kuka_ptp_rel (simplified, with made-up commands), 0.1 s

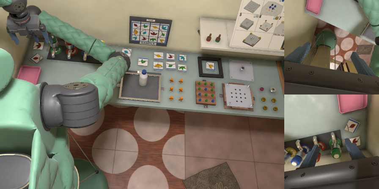R joints 48 20 -60 99 51 -105 72, 728 24 1011, 1 0 -100, 17 99 0, 70. L joints 164 -2 -140 135 -17 33 -126, 443 -37 1347, 0 0 -100, 0 -100 0, 110. Torso joints 897. Camera -303 -366 2200, 47 -10 -88, -11 -99 6

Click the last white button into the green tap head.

R: PTP_REL {A1 0.37, A2 0.30, A3 -0.61, A4 0.52, A5 0.54, A6 0.17, A7 0.70}
